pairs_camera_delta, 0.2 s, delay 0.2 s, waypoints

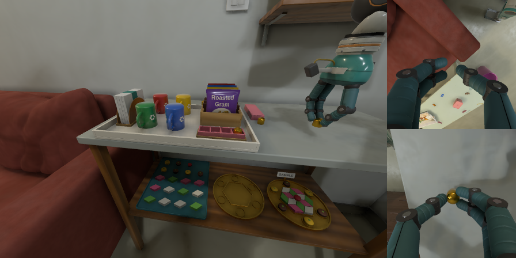R 341 -29 344, 0 88 47, 6 -47 88, 13, tips 0 -15 146, 12 15 146, -12 15 147. L -480 -52 71, -1 88 48, 53 41 -74, 13, tips 0 16 146, 12 -14 147, -12 -14 147. Base. Head -18 28. Camera 193, 0 -88 -47

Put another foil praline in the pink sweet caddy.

R: position x=-37 y=-23 z=-11 rotation rx=-0.1 ry=+0.1 rz=+0.0 grip=-13 thumb thumb_x=+0 thumb_y=+6 thumb_z=-3 index index_x=+0 index_y=-3 index_z=+0 middle middle_x=+0 middle_y=-5 middle_z=-2 | L: position x=+0 y=-1 z=+0 grip=-1 thumb thumb_x=+0 thumb_y=+0 thumb_z=+0 index index_x=+0 index_y=+0 index_z=+0 middle middle_x=+0 middle_y=+0 middle_z=+0 | base forward=+0 left=+0 turn_left=+0.0
